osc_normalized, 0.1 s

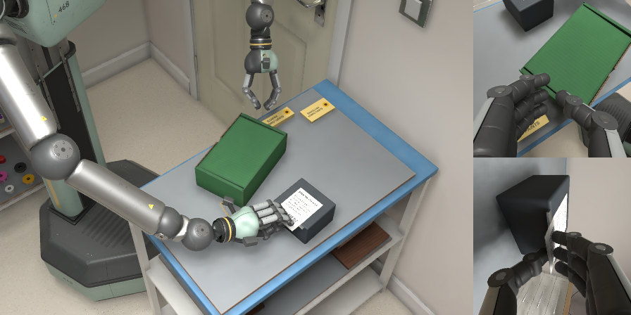R 749 -67 873, 54 78 -31, 8 33 94, 3, tips 0 -12 144, 23 9 147, 0 9 146, -23 9 146. L 535 197 938, 36 -50 -79, -82 -58 0, 8, tips 0 14 145, 23 -12 146, 0 -12 147, -23 -12 147. Base. Camera 1091 -815 2137, -33 53 -78, 85 53 0

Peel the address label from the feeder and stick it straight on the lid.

[0.000, 0.000, 0.000, 0.000, 0.000, 0.000, 0.99, 0.000, 0.000, 0.000, 0.000, 0.007, -0.002, 0.000, -0.006, 0.000, 0.000, -0.007, 0.000, 0.000, 0.000, 0.000, 0.000, 0.000, 0.000, 0.87, 0.000, 0.000, 0.000, 0.000, 0.000, 0.000, 0.000, 0.000, 0.000, 0.000, 0.000, 0.000, 0.000, 0.000, 0.000]
